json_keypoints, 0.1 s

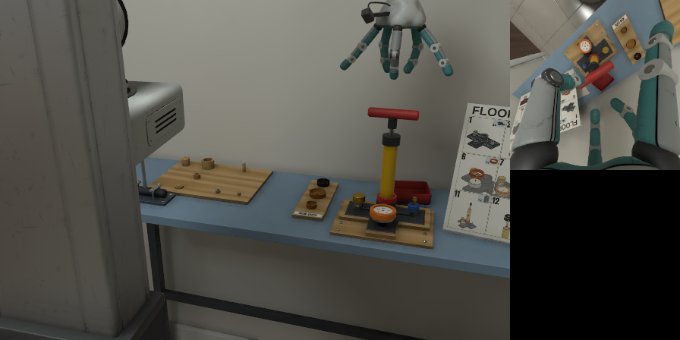R 568 -431 1122, -1 1 -100, 100 -8 -1, 57, tips 0 -38 146, 106 -35 135, 21 29 147, -21 29 146, -106 -34 135. Base. Camera -592 -443 1356, 89 26 -38, 27 -96 -2
{"arm": {"points": [568.2, -431.9, 1241.5, 529.2, -427.8, 1121.8, 605.8, -434.0, 1121.3], "thumb": [0.0, -37.6, 146.4], "index": [105.9, -34.6, 135.3], "middle": [20.6, 29.5, 146.7], "ring": [-20.6, 29.1, 146.1], "little": [-105.6, -34.1, 135.1]}, "base": [0.0, 0.0, 0.000]}

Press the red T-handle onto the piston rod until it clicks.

{"arm": {"points": [568.5, -433.1, 1245.4, 518.3, -428.0, 1125.8, 617.0, -436.0, 1125.0], "thumb": [0.0, -49.1, 146.4], "index": [113.6, -36.6, 128.7], "middle": [28.5, 39.0, 146.6], "ring": [-28.1, 39.1, 146.1], "little": [-111.9, -36.6, 129.7]}, "base": [0.0, -0.1, 0.000]}
